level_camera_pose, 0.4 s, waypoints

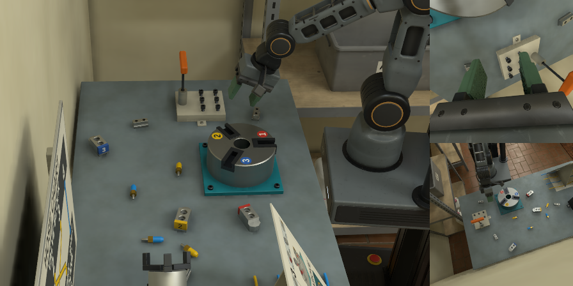R 118 1032 1481, -41 91 4, -91 -40 -9, 50. Base. Camera 1162, 3 63 78, 100 -5 0
R530758620459591504409460491050 B500500500

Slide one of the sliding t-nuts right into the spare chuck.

R534761628474596512403474498038
